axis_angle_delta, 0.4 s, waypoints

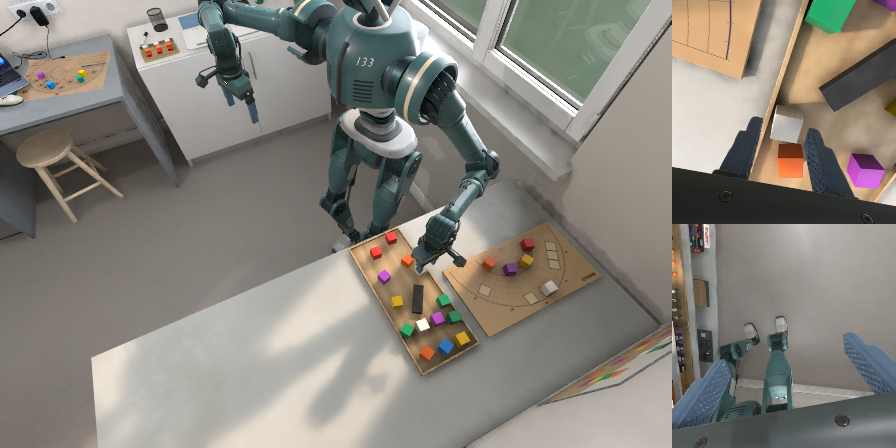R 348 -229 355, 0 0 -100, 0 -100 0, 110. L 237 439 64, 0 0 -100, 97 -24 0, 42. Base. Camera 763 606 1050, -37 -40 -83, -70 72 -3

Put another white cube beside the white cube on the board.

right position: 0.0 0.0 0.0
left position: 0.4 -0.6 -0.4; rotation: -0.93 0.34 -0.14 0.1
base: 0.0 0.0 0.0
